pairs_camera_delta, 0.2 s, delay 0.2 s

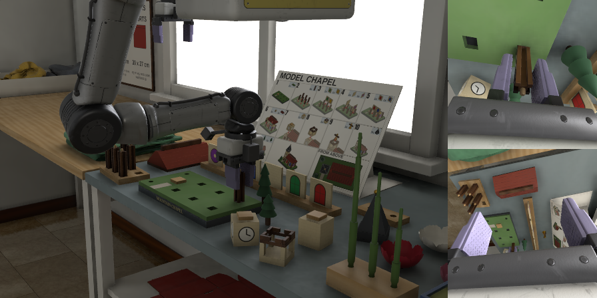R -153 -335 1646, -1 97 26, 79 -15 59, 94. L 35 72 1226, -1 97 25, 80 -14 58, 28. Base. Camera 459, 1 -97 -26

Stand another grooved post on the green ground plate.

R: position x=+0 y=+0 z=+0 | L: position x=-24 y=-64 z=+1 grip=+3 | base forward=+0 left=+0 turn_left=+0.0
